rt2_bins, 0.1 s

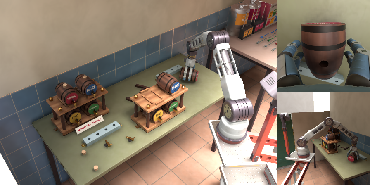R 416 -647 55, 0 0 -100, 43 90 0, 120, tips 18 -68 147, 18 68 147, -18 68 147, -18 -68 146. Base. Camera 925 1134 1329, -5 -78 -63, -100 6 0

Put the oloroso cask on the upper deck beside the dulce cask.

0 128 128 128 128 128 128 34 128 130 128 128 126 128 128 126 128 128 130 128 128 128 128
